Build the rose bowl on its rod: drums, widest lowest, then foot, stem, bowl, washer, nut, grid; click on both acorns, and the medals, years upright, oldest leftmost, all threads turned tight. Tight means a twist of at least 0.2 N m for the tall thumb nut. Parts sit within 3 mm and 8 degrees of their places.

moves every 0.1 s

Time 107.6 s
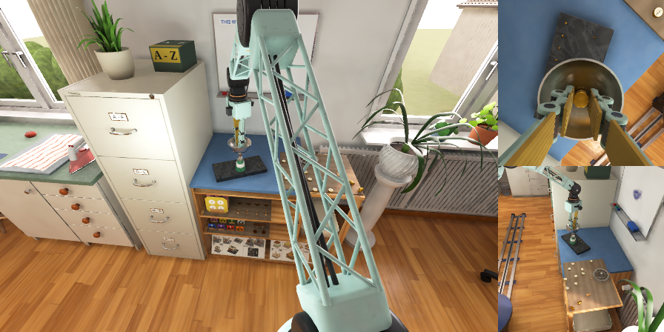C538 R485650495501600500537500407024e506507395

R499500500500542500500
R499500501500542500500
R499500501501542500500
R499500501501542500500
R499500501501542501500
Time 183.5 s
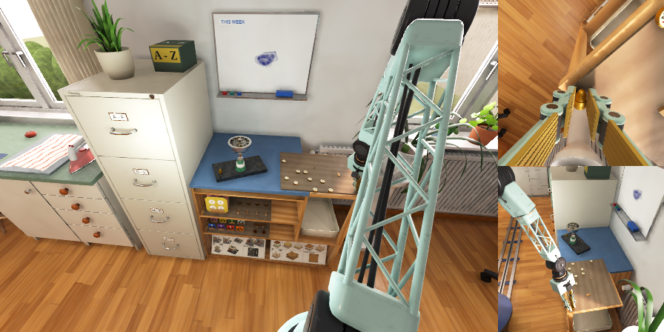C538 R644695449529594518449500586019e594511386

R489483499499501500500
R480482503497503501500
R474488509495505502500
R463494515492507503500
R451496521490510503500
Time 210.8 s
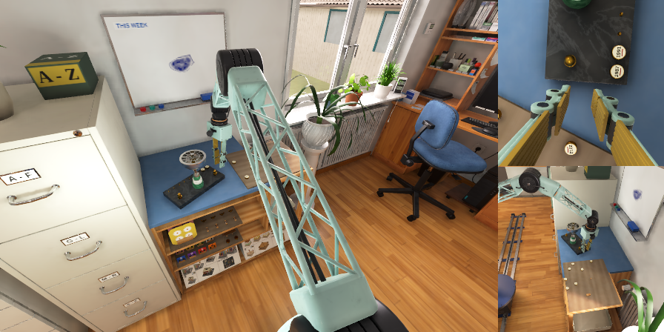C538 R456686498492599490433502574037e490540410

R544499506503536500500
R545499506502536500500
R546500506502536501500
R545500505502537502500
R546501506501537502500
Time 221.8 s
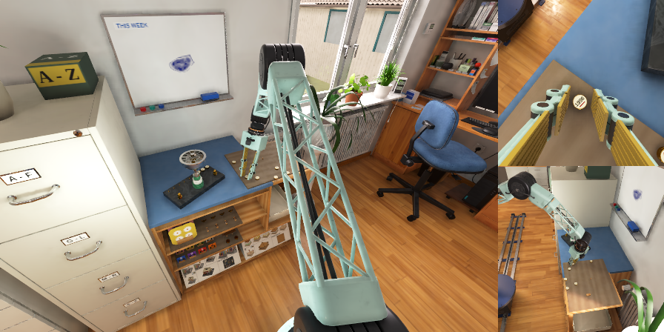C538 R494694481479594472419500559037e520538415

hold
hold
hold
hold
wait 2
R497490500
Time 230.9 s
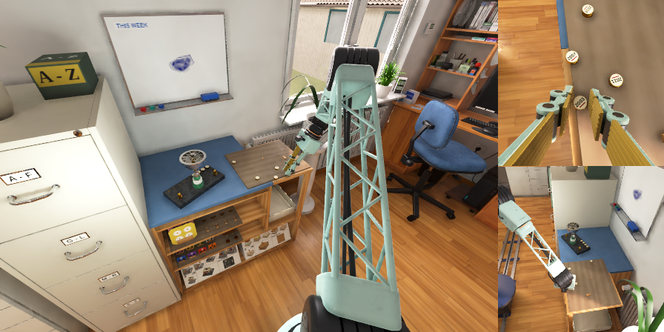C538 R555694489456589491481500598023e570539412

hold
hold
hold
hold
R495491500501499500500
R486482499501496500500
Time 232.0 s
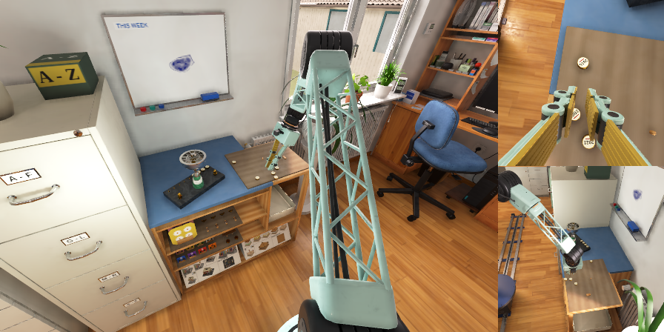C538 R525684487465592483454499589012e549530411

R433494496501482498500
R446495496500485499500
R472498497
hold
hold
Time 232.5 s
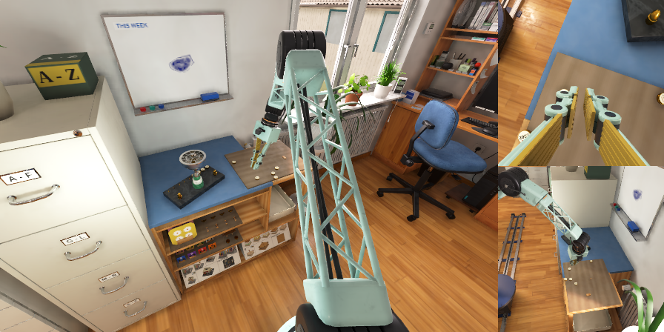C538 R507682486471593478440500580011e531530412

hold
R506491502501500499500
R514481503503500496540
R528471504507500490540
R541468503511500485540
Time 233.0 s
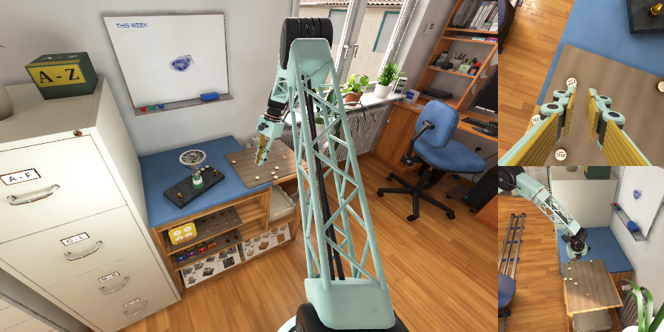C538 R515674487479597485440499580026e533522408

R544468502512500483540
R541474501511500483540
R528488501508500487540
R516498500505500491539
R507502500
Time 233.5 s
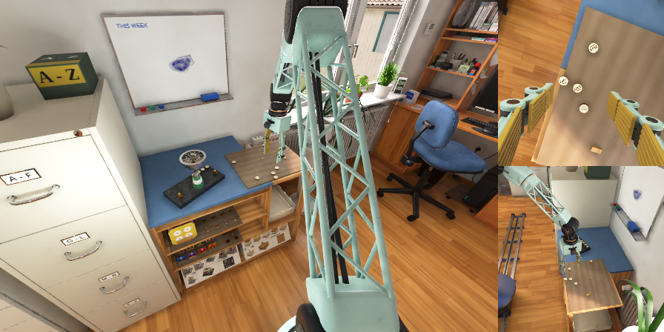C538 R531666488498600500440499580097e533506397

hold
hold
R500501500
hold
hold
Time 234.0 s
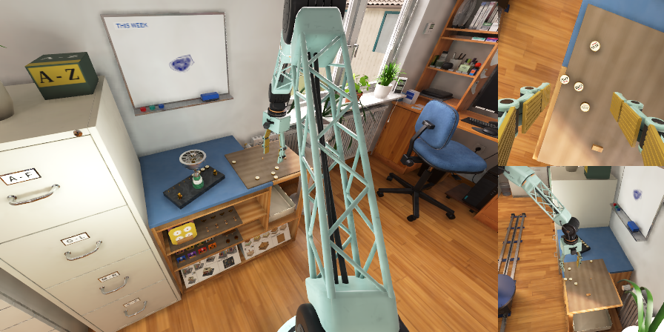C538 R531666488500600500440500580100e532506397

R500498500499496499500
R500496500498491498460
R501501501496481497460
R501509501493472496460
R501515501491468496460
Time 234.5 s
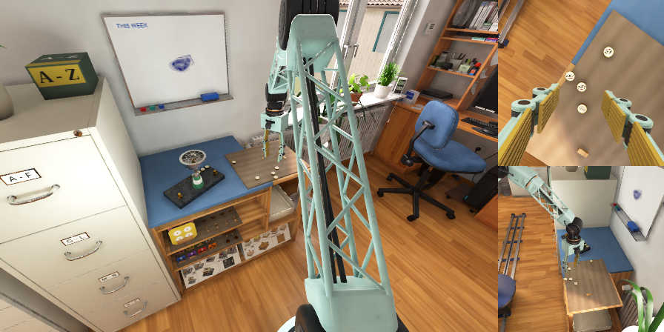C538 R531667488505600493418508556064e530509399

R501516501490467496466
R502516500489467497500
R502517501489468497500
R502517501488468498500
R502517501487468499500
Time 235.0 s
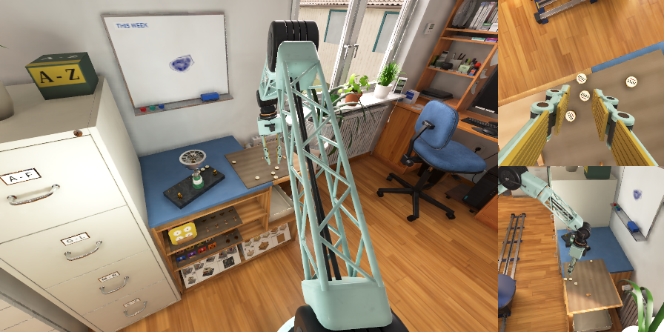C538 R532675488517596479401516496038e525524409

R502518501486469501500
R502518500486469501500
R502521500486469502500
R501524500486471503500
R501524501489479502500
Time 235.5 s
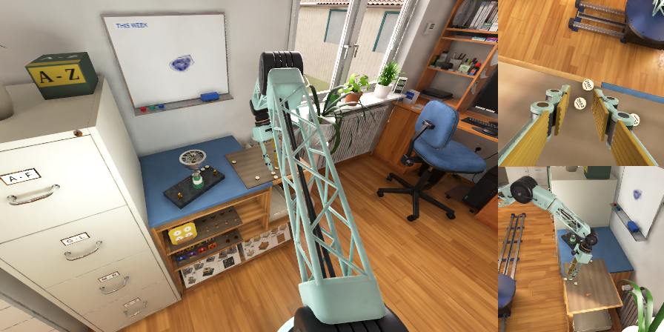C538 R533686489527590467419503442038e520543417

R501520500493488501500
R500512500497495500500
hold
hold
hold
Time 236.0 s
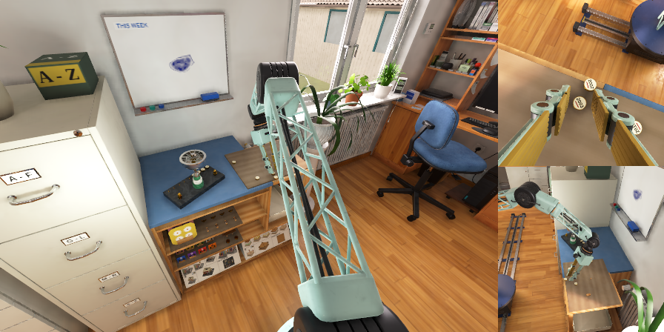C538 R533690489529589465423500436038e518551420

hold
hold
R501500500
hold
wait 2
R500506500
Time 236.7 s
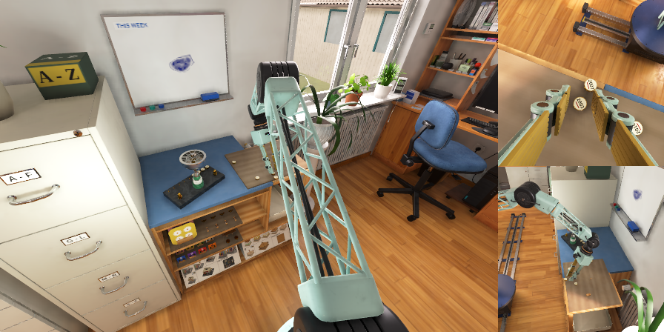C538 R533690489529589465423500436038e518550420

R500512499
R500511499
R500505500
hold
R500501500
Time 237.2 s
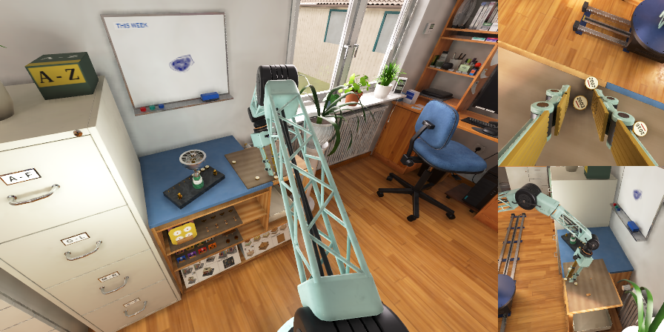C538 R533694489529589465423500436038e518553421

R500500500500499500474
R500500500
hold
hold
hold
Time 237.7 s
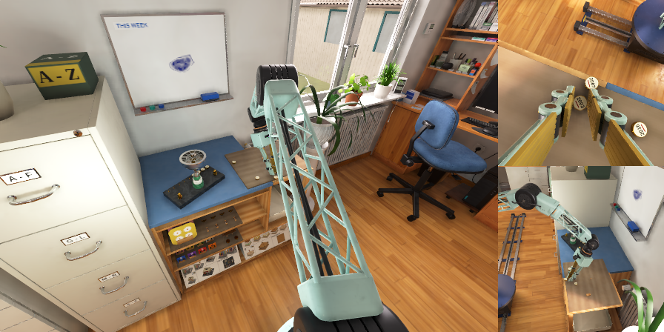C538 R533694489529589465423500436022e518553421

hold
hold
hold
R494491503
R486483507500499500500
R469478510501495501500
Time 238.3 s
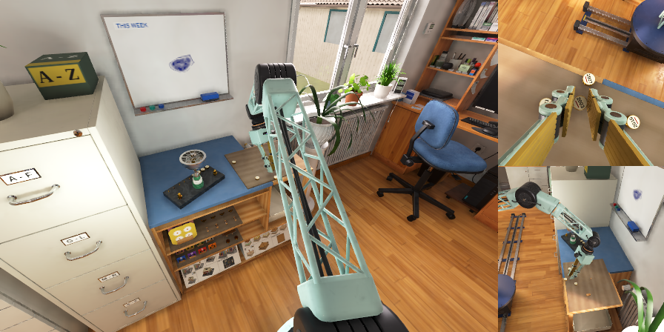C538 R529689491529589466424500435022e517552420

R453480509501490502500
R440485507501487502500
R435491506502486502500
R434496504502485502500
R435497503502485502500
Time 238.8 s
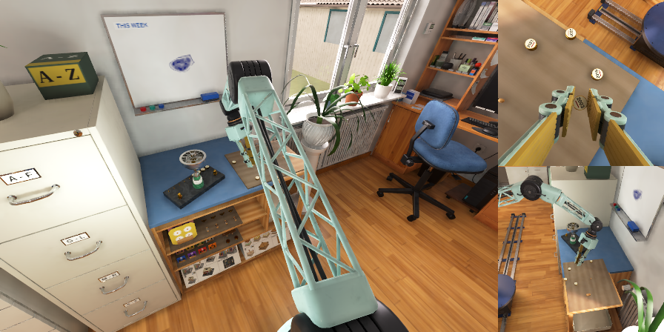C538 R497683494534591476443499418022e497549416

R435499503502485502500
R434500503501485502500
R434500502501485502500
R435499503501485502500
R435499502501484501500
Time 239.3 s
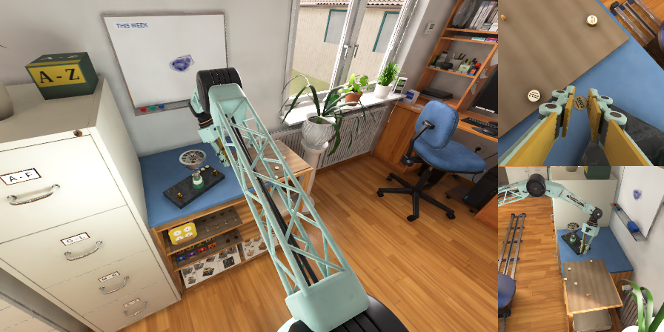C538 R462683496537592487468499405022e474553410

R435500502501484501500
R434500502502484500500
R435500501502484500500
R435500496501483499500
R437499489501482498500
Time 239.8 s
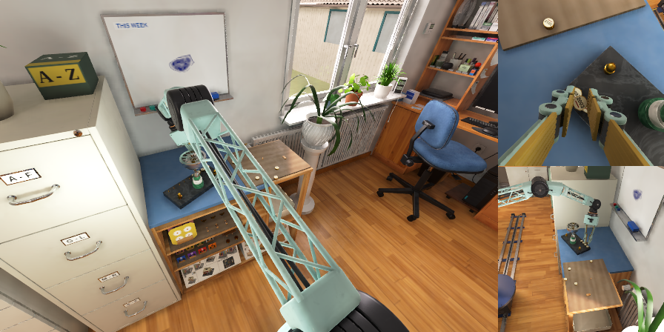C538 R427682496540591499498500400022e453564403

R443500477501481497500
R454500464501481497500
R472501457501484498500
R490504456500488499500
R504509467499494500500
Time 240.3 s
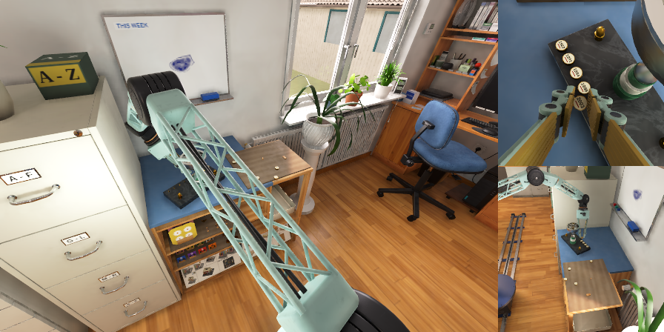C538 R411684477544588514527502404022e437550387

R509511479
R507508491497501501500
R504503498
hold
hold
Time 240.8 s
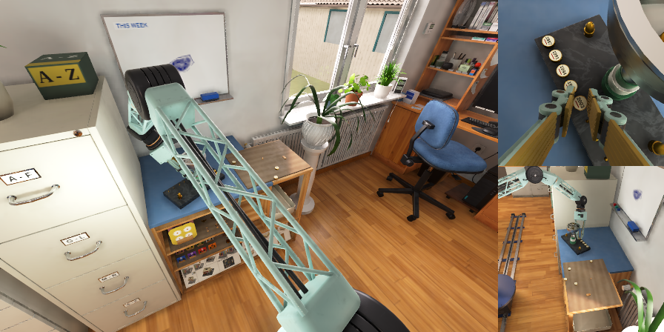C538 R413687473543589512527500404022e438546386

hold
hold
R500502500
R499504501500499500500
R500506501
R500507500
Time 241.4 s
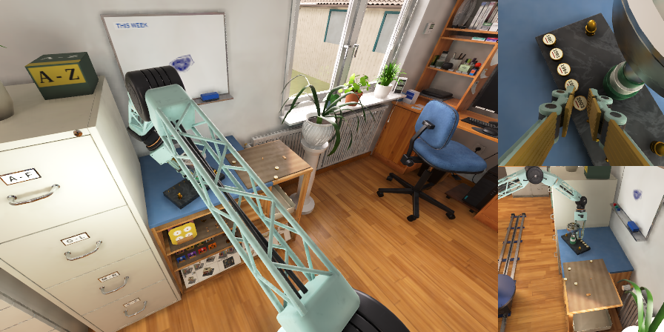C538 R413688473544589512528500404022e438547386

R501506500
R500504500
R501506500
hold
R501507500
R502508500
hold
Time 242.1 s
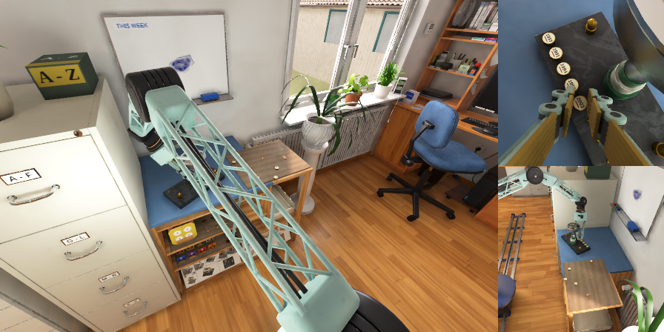C538 R413689473543589513528500404022e437547386

R501507500
R500503500
R500500500
hold
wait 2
R500501500500500500510
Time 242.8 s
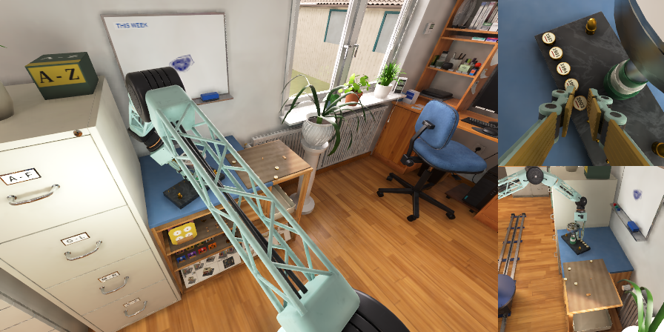C538 R413689473544589513528500404022e438547386

R500501500500500500507
hold
R500500500
hold
hold
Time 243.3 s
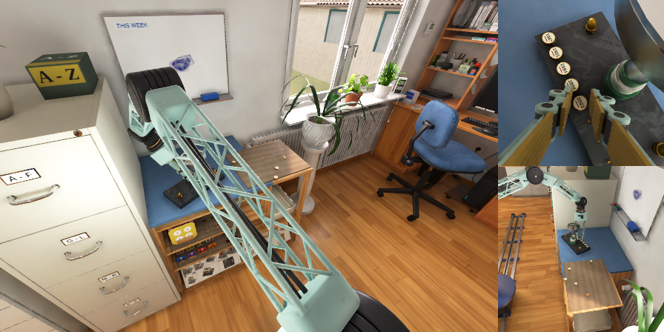C538 R413689473544589513528500404029e438547386

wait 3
R500494500
R499487502500501500508
R495482509501503501500
R491483520502506503500
R495487536505515507500
